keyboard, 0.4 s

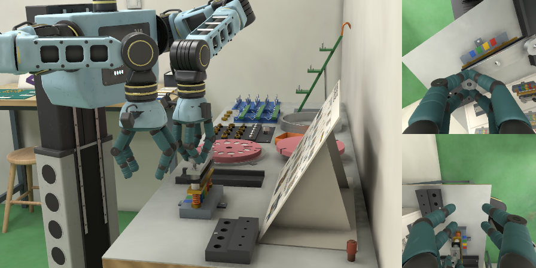R -114 311 940, 0 100 0, -98 0 22, 45, tips 19 -31 131, 19 30 131, -19 30 131, -19 -30 131. L -27 339 1100, 0 100 0, 68 0 73, 0, tips 19 3 131, 19 -3 131, -19 -4 131, -19 6 131. Base. Camera 1302, -1 25 97, 100 4 0

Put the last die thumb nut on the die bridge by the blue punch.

L> f6 w1 thumb 0 -1 0 index 0 1 -1
